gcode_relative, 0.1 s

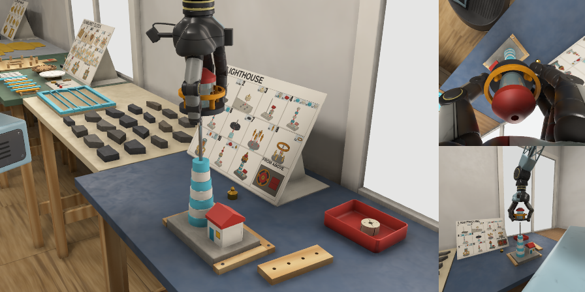R 465 -276 299, 4 1 -100, 91 40 4, 86, tips 0 -56 176, 30 44 178, 0 54 178, -30 46 178. Camera -281 -840 576, 76 53 -37, 57 -82 0

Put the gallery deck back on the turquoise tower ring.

G91 G1 X0.2 Y0.6 Z-2.8 A0.0 B0.0 C0.0 S71.0
